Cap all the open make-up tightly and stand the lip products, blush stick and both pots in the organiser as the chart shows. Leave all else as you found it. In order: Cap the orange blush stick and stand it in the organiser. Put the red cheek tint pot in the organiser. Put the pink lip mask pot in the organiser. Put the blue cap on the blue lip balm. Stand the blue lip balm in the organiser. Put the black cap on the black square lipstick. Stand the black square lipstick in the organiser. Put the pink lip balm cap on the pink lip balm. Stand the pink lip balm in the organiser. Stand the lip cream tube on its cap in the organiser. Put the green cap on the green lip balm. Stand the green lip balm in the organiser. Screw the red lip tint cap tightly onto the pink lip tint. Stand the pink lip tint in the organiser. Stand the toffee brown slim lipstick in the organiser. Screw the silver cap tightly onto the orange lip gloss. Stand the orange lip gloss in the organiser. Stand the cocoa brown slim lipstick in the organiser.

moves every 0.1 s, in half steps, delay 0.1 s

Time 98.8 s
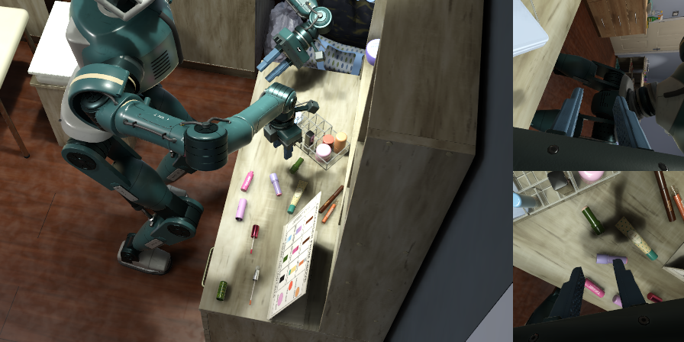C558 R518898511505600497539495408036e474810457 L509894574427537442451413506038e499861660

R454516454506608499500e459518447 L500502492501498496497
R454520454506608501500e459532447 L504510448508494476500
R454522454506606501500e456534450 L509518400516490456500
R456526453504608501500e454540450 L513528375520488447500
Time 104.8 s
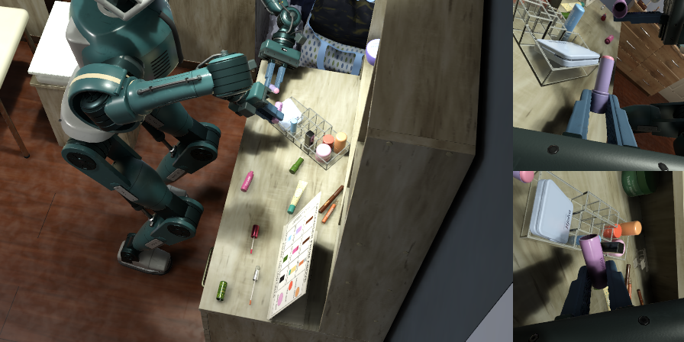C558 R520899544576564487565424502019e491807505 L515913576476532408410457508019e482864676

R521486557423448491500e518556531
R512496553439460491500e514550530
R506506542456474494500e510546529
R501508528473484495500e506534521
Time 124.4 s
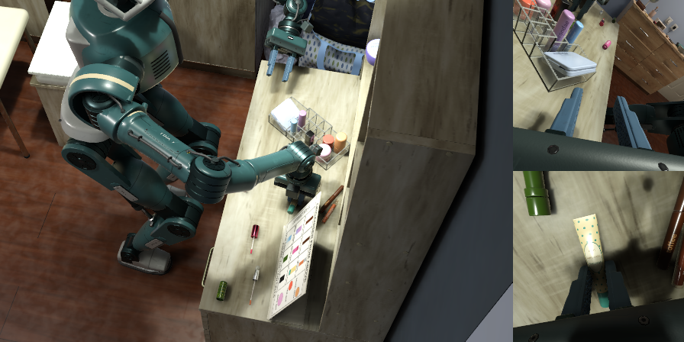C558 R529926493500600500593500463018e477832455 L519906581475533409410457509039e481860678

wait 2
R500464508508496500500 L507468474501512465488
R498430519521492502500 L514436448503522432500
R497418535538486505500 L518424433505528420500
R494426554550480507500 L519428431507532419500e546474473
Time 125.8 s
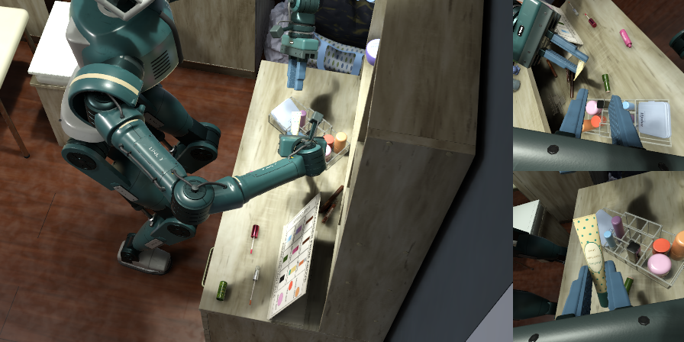C558 R527887524485559580599514508018e469843446 L529870542492573433467562571027e511841648

L503502465504516481500
L502500479504510489500
hold
L500500498500500498500
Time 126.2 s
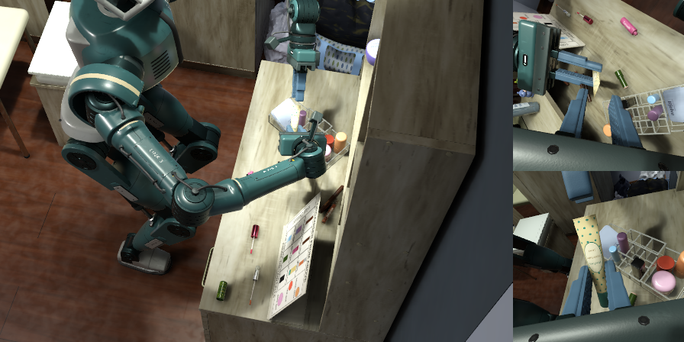C558 R527887524486557581599514508018e469843446 L530869535494577437485562577027e514840641

hold
hold
hold
L501504496
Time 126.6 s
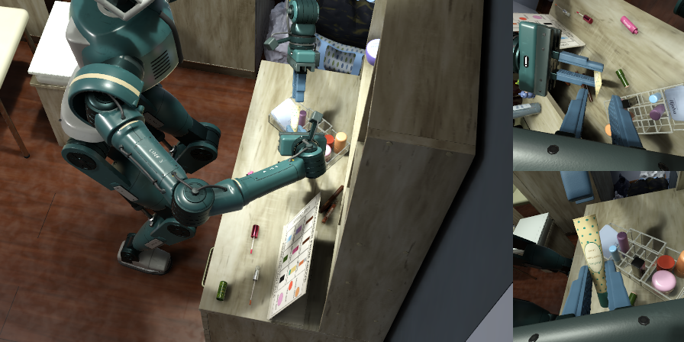C558 R527887524486557581599514508018e469843446 L530869535495577436485562577027e513840642

L502508489500502500500
L499516484
L499522482
L499524482
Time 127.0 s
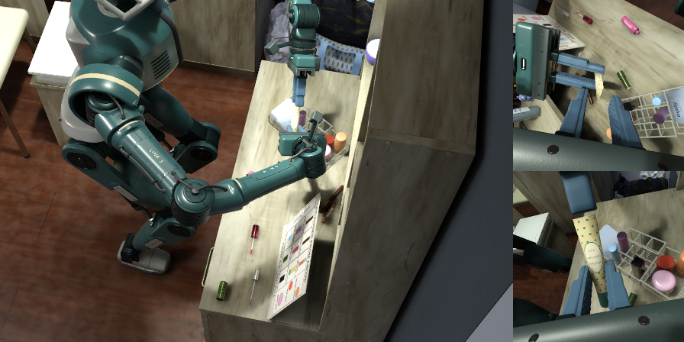C558 R527887524486557581599514508018e469843446 L530873532494577437485562577027e514841639

L499522482
L500512488
L501504496
L500500500
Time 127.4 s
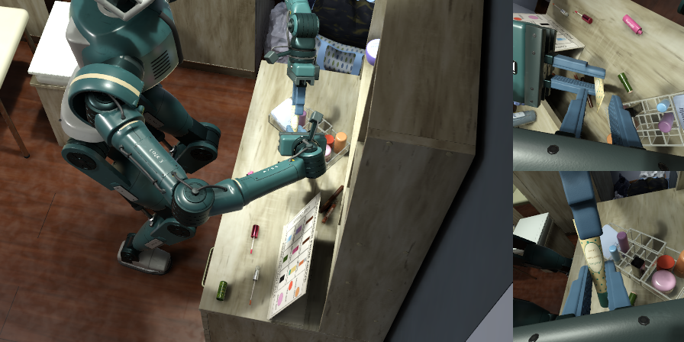C558 R527887524486557581599514508018e469843446 L529876529494577436485562577027e515843637

L500500500500500500473
hold
hold
hold
hold
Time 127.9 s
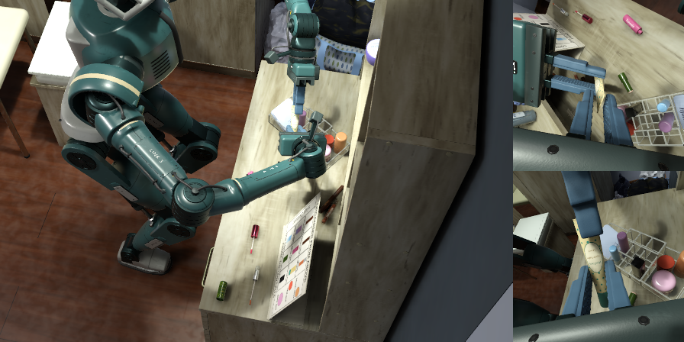C558 R527887524486557581599514508018e469843446 L529876529494577437485562577006e515843637

hold
R500500500500500498500
hold
L500500500500498500500
hold
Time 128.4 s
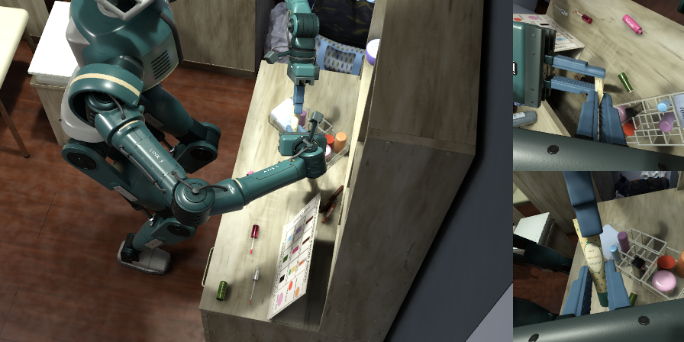C558 R527887524485557581599514509018e469843446 L529876529494577436486562577004e515843637

hold
R502500502500500500520
hold
R500500500
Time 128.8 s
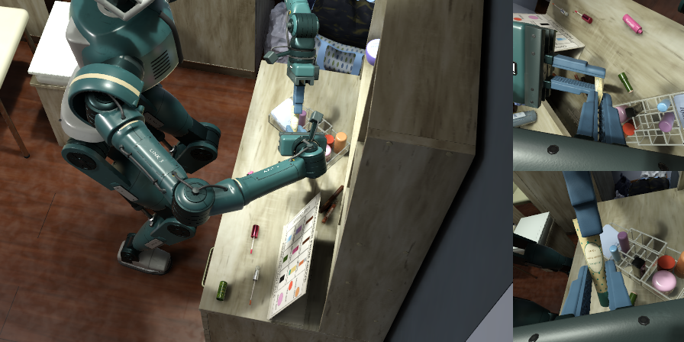C558 R527887524485557581599514509023e469843447 L529876529495577436485562577000e515843637

hold
hold
hold
R506478468
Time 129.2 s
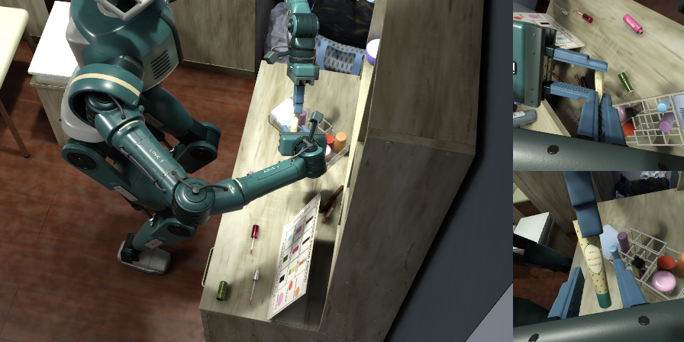C558 R527887524485557581599514509038e469843447 L529876529495577436485562577004e515843637

R509460443 L500492502504500499500
R508468456 L509450506520498500500
L523416512539494501500
R500500498 L547442519547492501500
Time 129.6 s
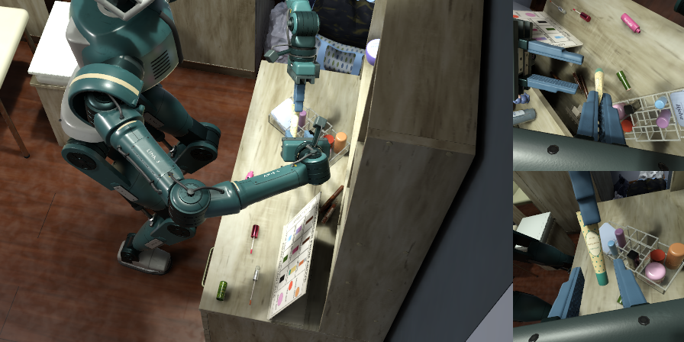C558 R529881516485557581599514508038e467841445 L530872530495581441485557580004e516839635

R500500500 L564500526549492501500
L560562527551492500500
L543600522549492499500
L524608518540494496500
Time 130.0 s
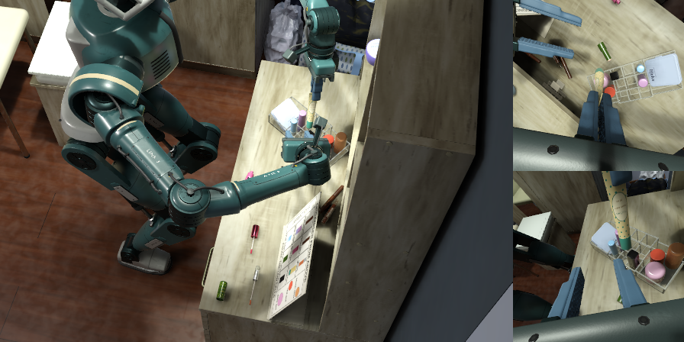C558 R529881516485557581599514509038e467841445 L542873535497597478478521595004e517828615

L511592512532496496500
L503564507522496496500
L499556506514498499500
L498556502
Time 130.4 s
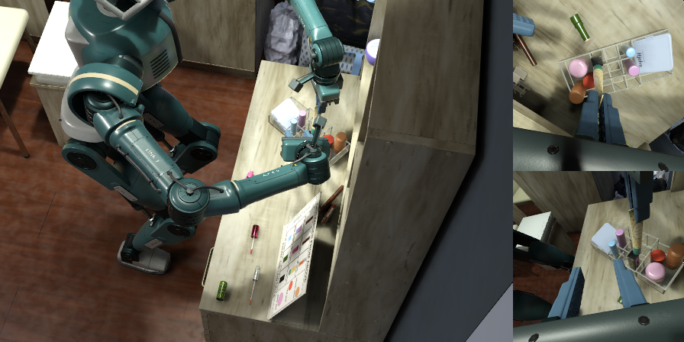C558 R528880517485557581599513509038e467841445 L545884538501600497475503597005e517830608

L496550501
hold
hold
hold
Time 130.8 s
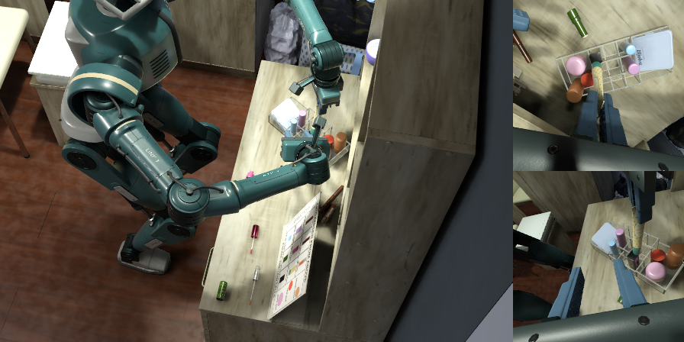C558 R528881517485557581599513509038e467841445 L546886538501600498475502597005e517831608

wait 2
R506504497
R507504497
hold
L494544499505502503500
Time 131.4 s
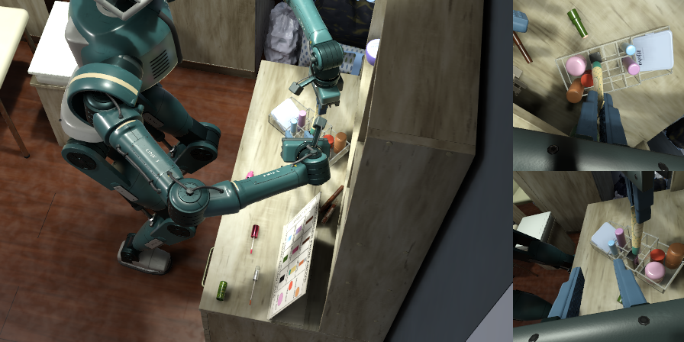C558 R529881516485557581599513509038e468841445 L546886538501600498475502597005e517831608

hold
L494542501
L492532502
L492520500
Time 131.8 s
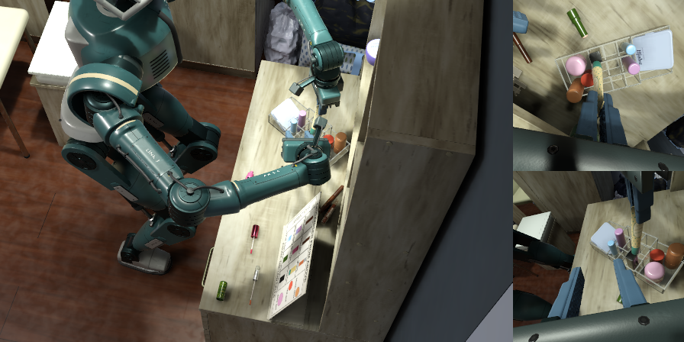C558 R529881516485557581599513509038e468841445 L546886538501600499475502597005e517830608

L494506499
L496496501
L498492500507500495500
L502492502513500485500
